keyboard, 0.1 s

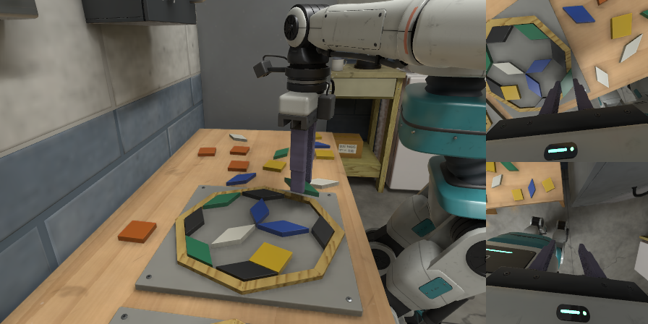R 436 29 950, 0 100 0, 40 0 92, 60. L 102 252 502, 0 100 0, 47 -1 88, 32. Base. Camera 310, -1 39 92, 100 2 0

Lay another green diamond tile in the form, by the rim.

L> f4 s5 e1 x2
